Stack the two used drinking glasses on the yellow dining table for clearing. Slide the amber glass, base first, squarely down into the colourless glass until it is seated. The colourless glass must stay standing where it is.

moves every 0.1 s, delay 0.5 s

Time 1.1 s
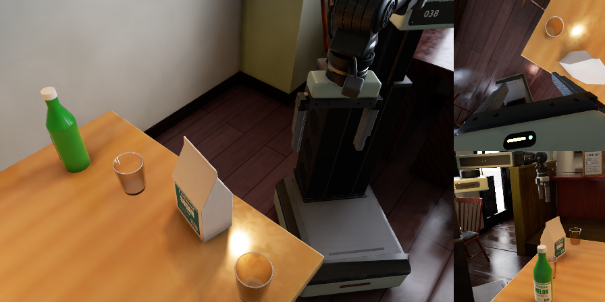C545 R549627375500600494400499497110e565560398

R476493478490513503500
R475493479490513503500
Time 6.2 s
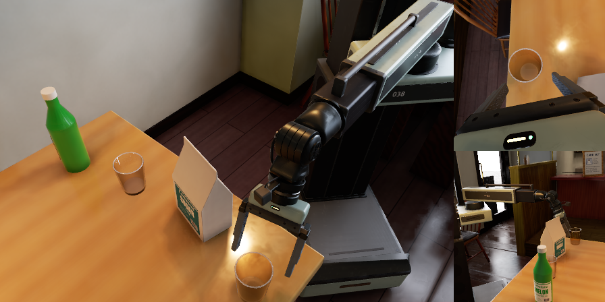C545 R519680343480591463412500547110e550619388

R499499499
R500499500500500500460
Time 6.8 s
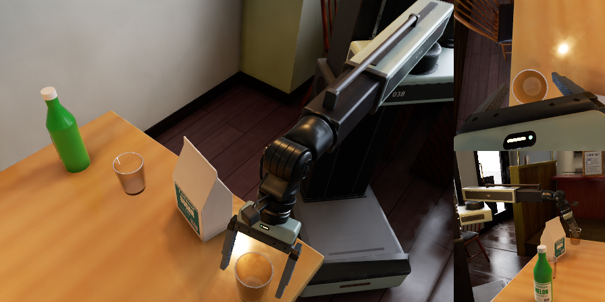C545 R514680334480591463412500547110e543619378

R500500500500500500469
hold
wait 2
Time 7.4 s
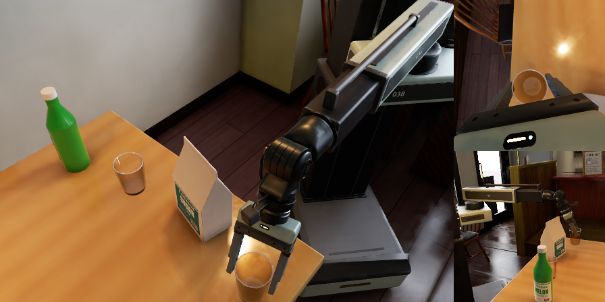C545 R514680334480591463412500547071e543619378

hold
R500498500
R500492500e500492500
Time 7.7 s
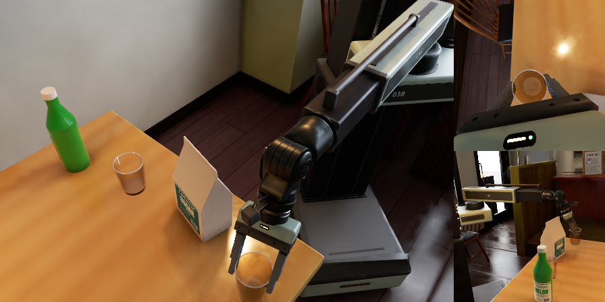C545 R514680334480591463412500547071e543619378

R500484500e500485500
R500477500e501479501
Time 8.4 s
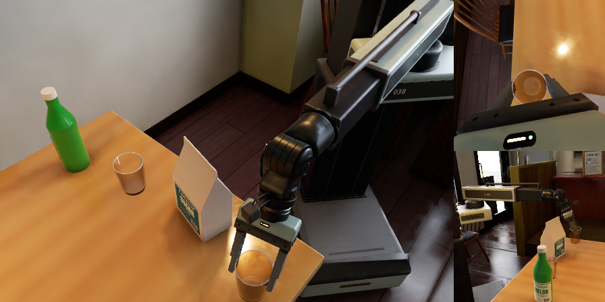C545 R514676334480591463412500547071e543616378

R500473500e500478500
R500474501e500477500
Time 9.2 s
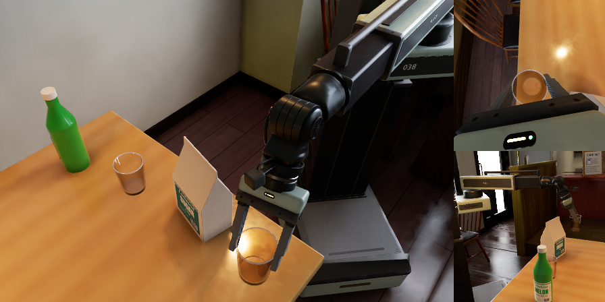C545 R514656334479590462412500547071e544596379

R493499501500501500500
R484499503500502500500
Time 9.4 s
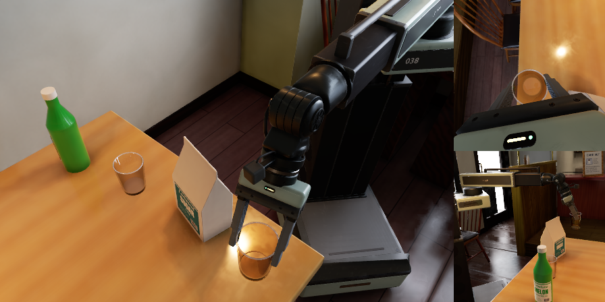C545 R514653334480591463412500547071e543592378

R473500505500504500500
R465500508500505500500
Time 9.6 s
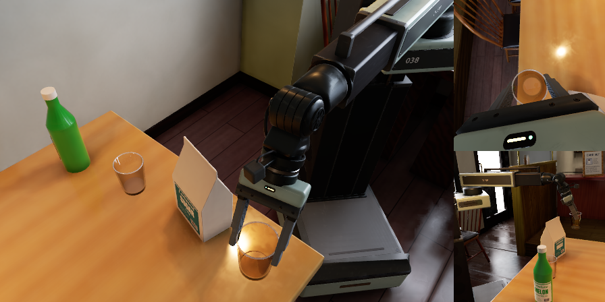C545 R514653334480591463412500547071e543592378

R455499512500506500500
R449499516500507500500
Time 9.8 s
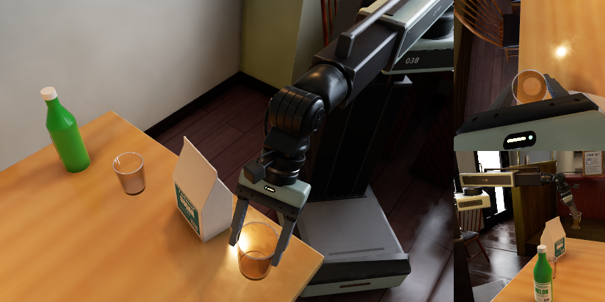C545 R514653334480591463412500547071e544592378

R447499521500508500500
R448499525500508501500
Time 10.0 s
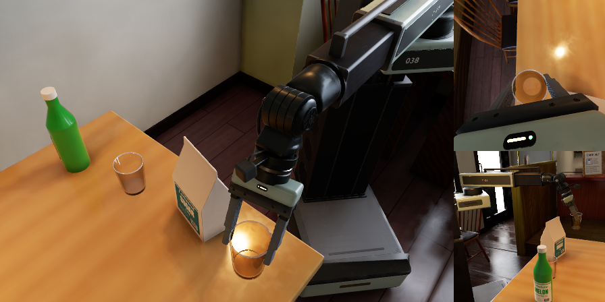C545 R510653335479591463413500549071e541592378

R451499529500508501500
R454499533500507501500
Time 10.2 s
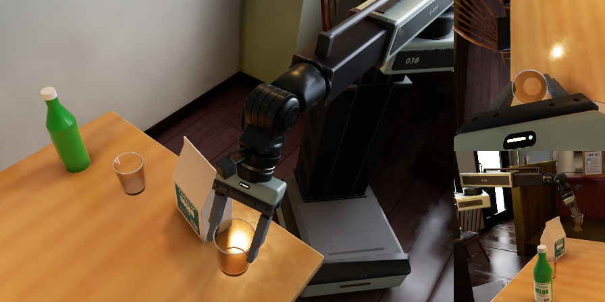C545 R501653337478591464415500553071e535592378

R458500538500507500500
R461500542501508500500
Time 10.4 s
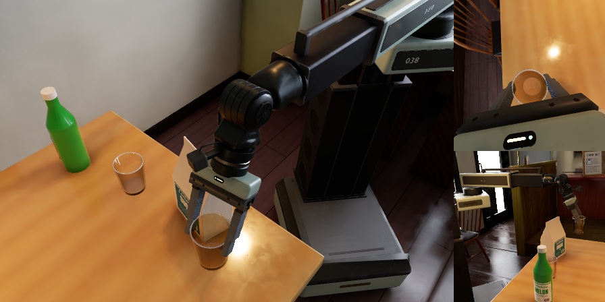C545 R490653341476591465418501557071e526592380

R464500544501508500500
R467499546500508501500
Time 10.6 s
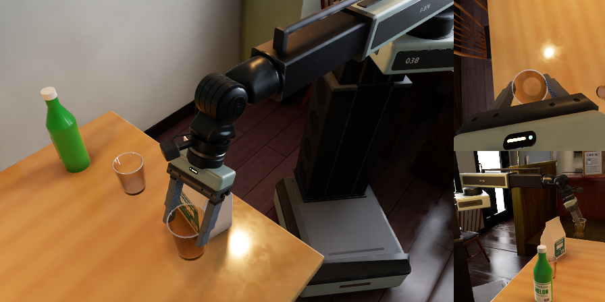C545 R479653346474591467421500562071e518592384

R470499549500508501500
R473499551500508500500
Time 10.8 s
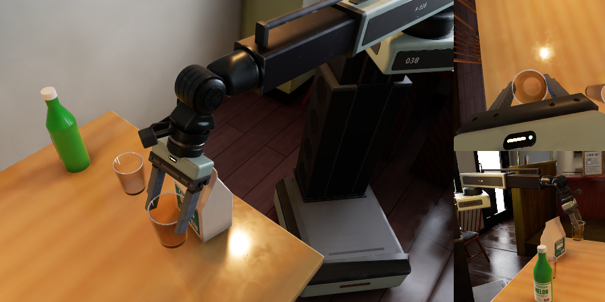C545 R470653354472591468424500565071e510592388

R475500551501508500500
R476500550501507500500
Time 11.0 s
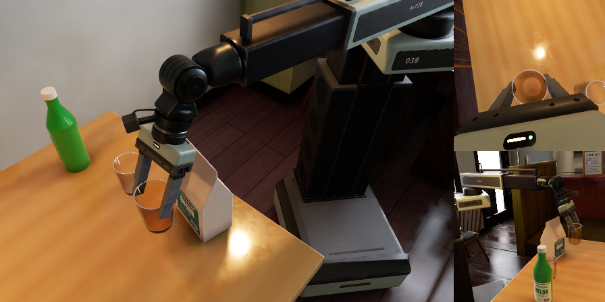C545 R462653363471591470428500570071e503592395

R478500545501506500500
R482500539500506500500
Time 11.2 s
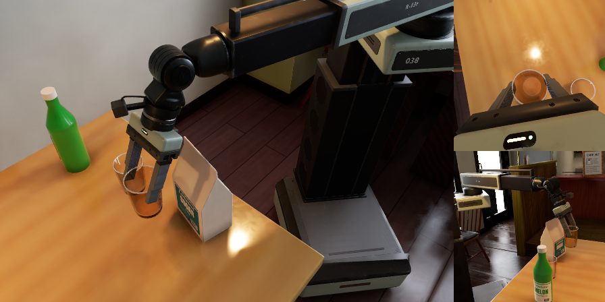C545 R457653370469591471431500573071e498592402

R486500531500505500500
R489499524500504500500
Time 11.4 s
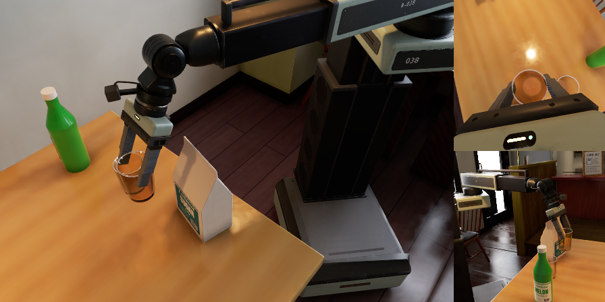C545 R449653383467591473437501577071e494592411

R492499516
R495500510501502500500
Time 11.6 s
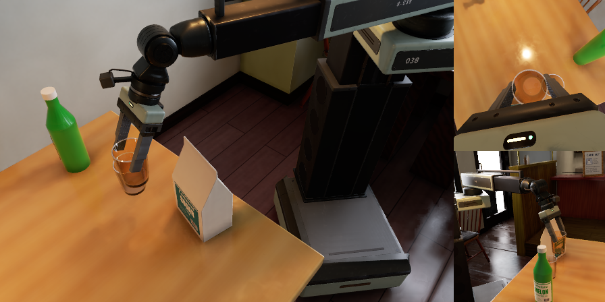C545 R445653394466591475441500580071e491592419

R498500505
hold
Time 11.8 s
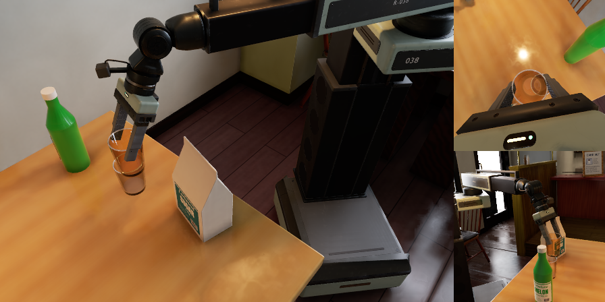C545 R442653400466591476443500582071e488592425

hold
hold
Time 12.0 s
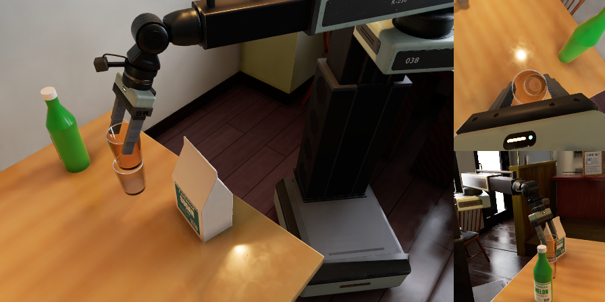C545 R439653406465591477446501584071e486592430

R499500497
R498500496
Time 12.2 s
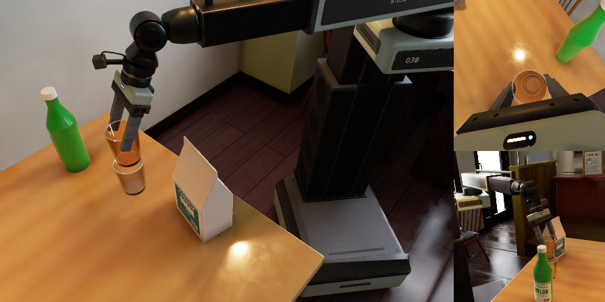C545 R438653408465591478447500585071e485592431

R498500497
hold
hold
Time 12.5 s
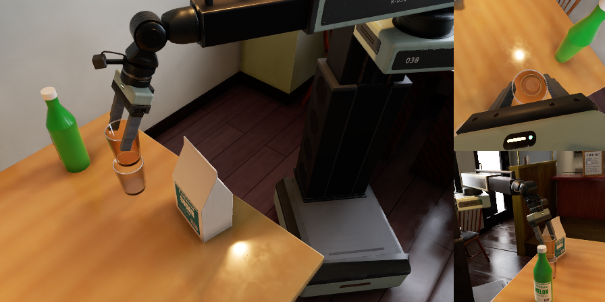C545 R438653408465591478447500585071e485592431

hold
hold
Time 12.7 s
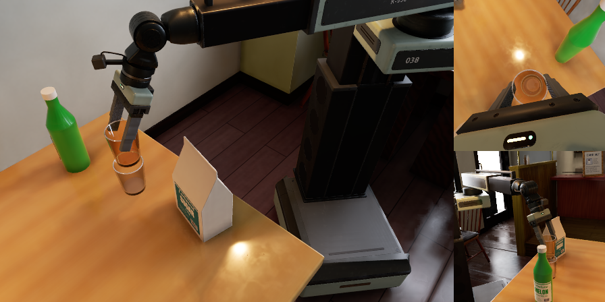C545 R438653407465591478447500585071e485592431

hold
R500501500
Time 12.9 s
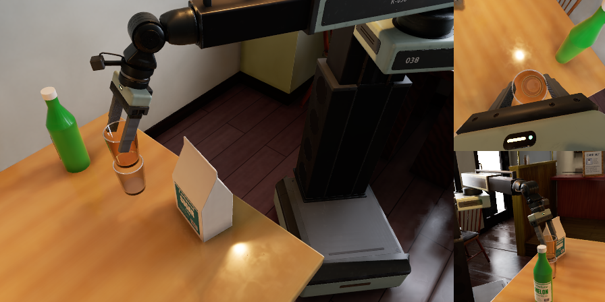C545 R437653407465591478447500585071e484592430

R500502500
R500502500
R501502500e501504501
R501503500e501504501
R500504500e501505501
R500504500e500505501
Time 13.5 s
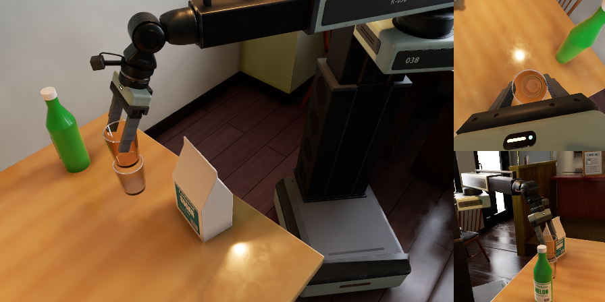C545 R437653407465591478447500585071e484592430

R500504500e501505501
R500504500e501505501
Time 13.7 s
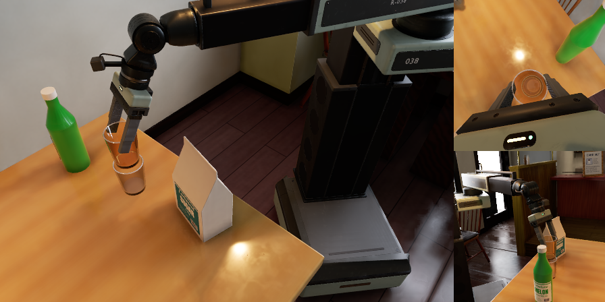C545 R437653407464591478447500585071e484592430

R500505500e501506501
R500505500e501506501
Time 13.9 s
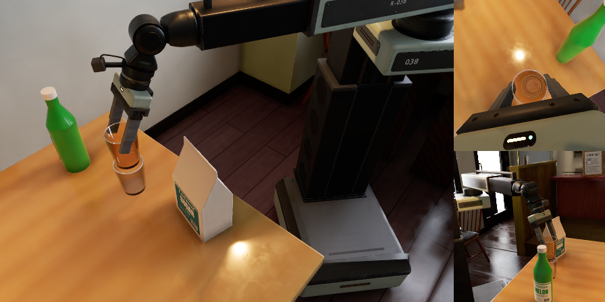C545 R437654407464591478447500585071e484593430

R500505500e501506501
R500505500e501506501
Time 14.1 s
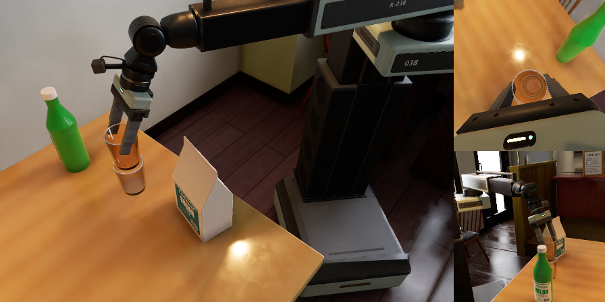C545 R437655407464591478447500585071e484594430

R501505500e501506501
R501505500e501506501
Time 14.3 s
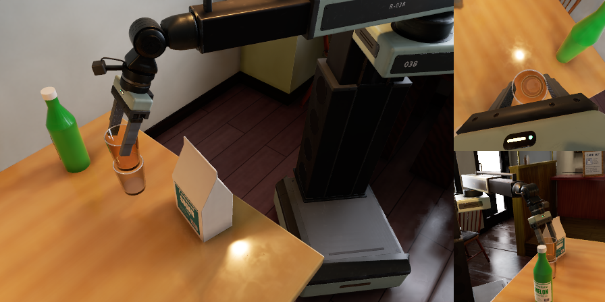C545 R437656407464591478447500585071e484595430

R500505500e501506501
R500505500e500506501
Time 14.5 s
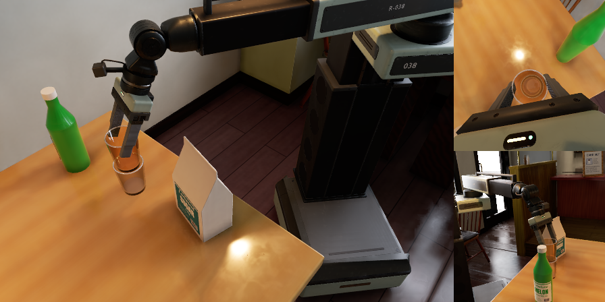C545 R437657407464591478447500585071e484596430

R500504500e501505501
R500504500e501505501
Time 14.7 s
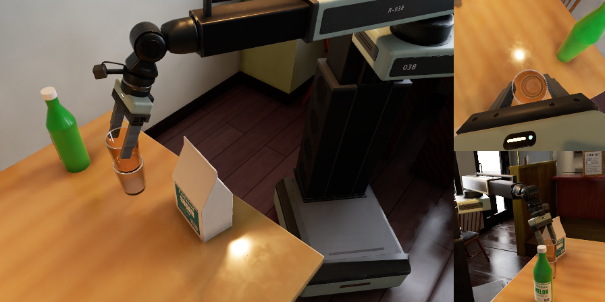C545 R437658407464591478447500585071e484597430

R500504500e501505501
R500504500e501505501
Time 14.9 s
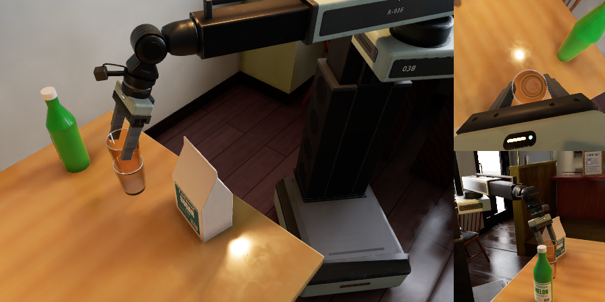C545 R437659407464591478447500585071e484598430

R501504500e501505501
R501503500e501504501
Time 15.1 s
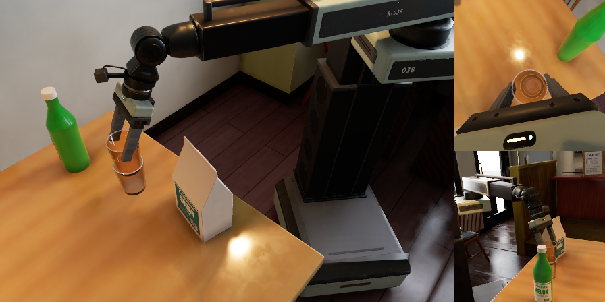C545 R437660407464591478447500585071e484599430

R500503500e501504501
R500502500e500503501
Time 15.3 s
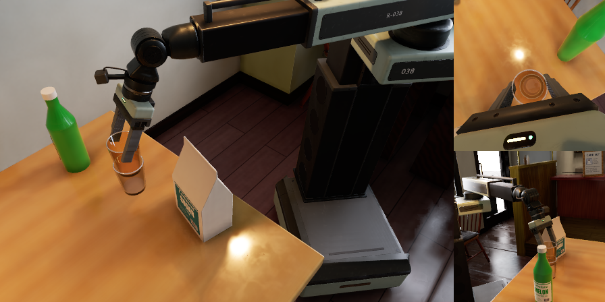C545 R437661407464591478447500585071e484600430

R500499500
hold
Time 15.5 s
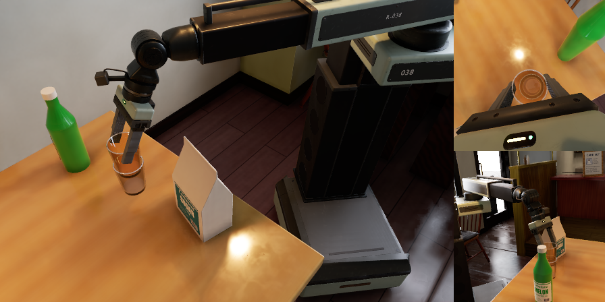C545 R437662407464591478447500585071e484601430

hold
hold
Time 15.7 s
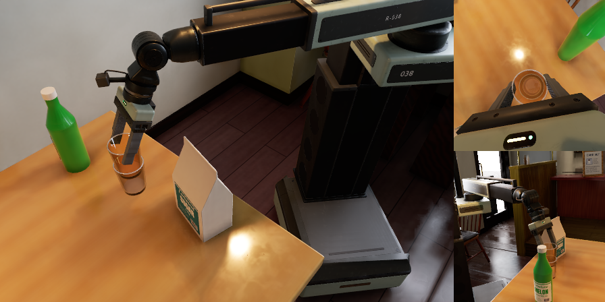C545 R437663407464591478447500585071e484602430

hold
hold
